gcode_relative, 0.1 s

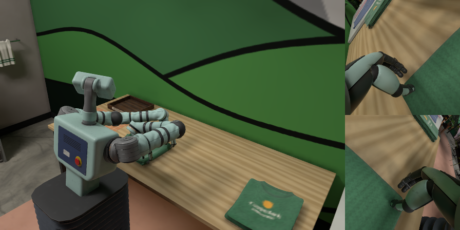R 367 -71 43, 0 12 -99, 0 -99 -12, 29, tips 13 19 104, 18 60 105, 4 60 106. L 576 -71 41, 0 12 -99, 0 99 12, 29, tips 13 -19 104, 18 -60 105, 3 -60 105. Base. Camera -592 -1008 1020, 70 55 -45, 63 -78 3

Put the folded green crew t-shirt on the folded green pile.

T1 G91 G1 X0.0 Y0.0 Z-3.2 A0.2 B0.1 C0.1 S29.2
T2 G91 G1 X0.2 Y0.1 Z-3.1 A0.3 B0.0 C0.0 S29.0
